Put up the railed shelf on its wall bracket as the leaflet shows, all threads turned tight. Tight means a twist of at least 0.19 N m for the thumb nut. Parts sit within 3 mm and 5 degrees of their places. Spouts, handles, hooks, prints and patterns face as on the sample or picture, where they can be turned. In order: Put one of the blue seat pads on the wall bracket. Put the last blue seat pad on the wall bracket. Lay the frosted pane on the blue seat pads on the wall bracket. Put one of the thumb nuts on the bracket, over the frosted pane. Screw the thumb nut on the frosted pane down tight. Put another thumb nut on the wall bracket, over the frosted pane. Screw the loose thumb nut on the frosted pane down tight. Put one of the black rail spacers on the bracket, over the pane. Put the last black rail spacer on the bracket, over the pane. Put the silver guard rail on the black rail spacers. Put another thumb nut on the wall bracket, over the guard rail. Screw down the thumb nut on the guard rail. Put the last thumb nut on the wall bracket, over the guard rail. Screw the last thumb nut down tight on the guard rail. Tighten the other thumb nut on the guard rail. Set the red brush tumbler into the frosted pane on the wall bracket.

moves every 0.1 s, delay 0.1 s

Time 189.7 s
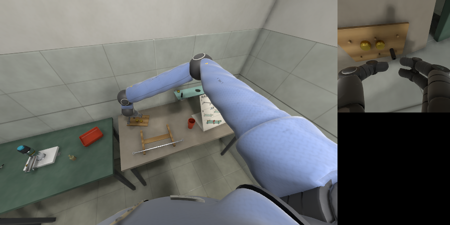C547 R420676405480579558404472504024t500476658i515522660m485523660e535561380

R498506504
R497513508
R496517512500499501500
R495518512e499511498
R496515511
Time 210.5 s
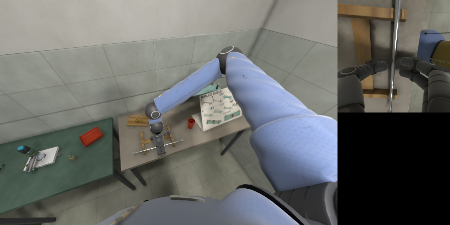C547 R480692341500600499530499405027t500474659i515524661m485524660e566555382

hold
hold
Rt500506500i500494500m500495500
hold
Rm500495500
Rt500503500i500494500m500495500
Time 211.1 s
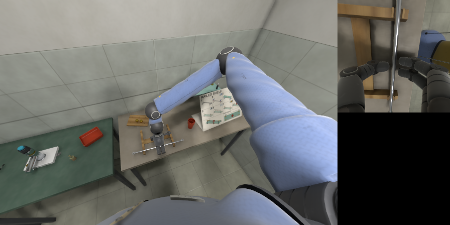C547 R480692341500600499530499405018t500479659i515520661m485520660e566555382

Rt500502500i500494500m500495500
Rt500502500i500494500m500495500
Rt500503500i500494500m500494500
Rt500504500i500494500m500495500
Rt500504500i500498500m500494500
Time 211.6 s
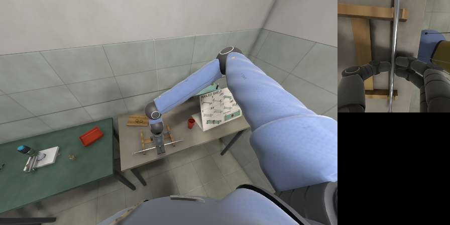C547 R480692341500600499530499405008t500482659i515513661m485513661e566555382

Rt500501499i500498499m500499499
Rt500503497i500496497m500497497
Rt500506496i500494496m500495496
Rt500507496i500493496
Rt500507496m500494497
Ri500493497
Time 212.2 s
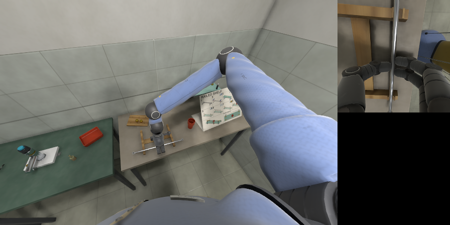C547 R480692341500600499530499405005t500484658i515511660m485512660e566555382

Rt500507497
hold
R499497499
R499495499
R499491499
